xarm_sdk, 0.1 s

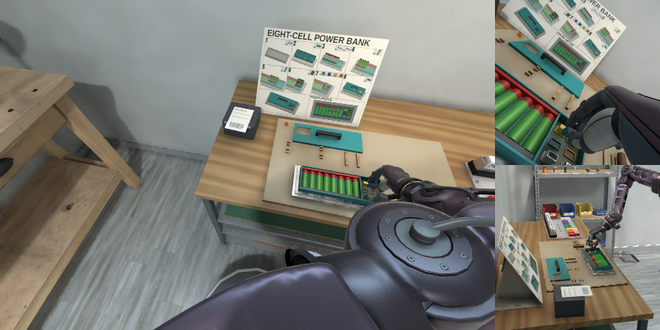R 194 -488 81, 19 -4 -98, 75 -64 17, 3, tips 12 31 105, 21 46 105, 5 48 105, -8 35 47, -18 35 43. Base. Camera 110 -35 613, 49 -25 -84, -46 -89 0
arm.set_servo_cartesian([194.1, -488.4, 80.7, 170.0, -5.2, 50.7])
arm.set_gripper_position(34)
arm.move_thumb(11.9, 31.4, 104.6)
arm.move_index(20.6, 46.1, 105.3)
arm.move_middle(5.0, 48.3, 105.1)
arm.move_ring(-8.1, 35.5, 47.5)
arm.move_little(-18.2, 34.7, 43.1)
base.move(0.0, 0.0, 0.0)

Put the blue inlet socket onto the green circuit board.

arm.set_servo_cartesian([192.4, -484.4, 70.3, 170.3, -5.3, 50.8])
arm.set_gripper_position(0)
arm.move_thumb(13.7, 41.9, 100.5)
arm.move_index(18.9, 40.0, 103.8)
arm.move_middle(4.6, 42.8, 102.4)
arm.move_ring(-8.2, 34.8, 48.1)
arm.move_little(-18.0, 34.8, 43.1)
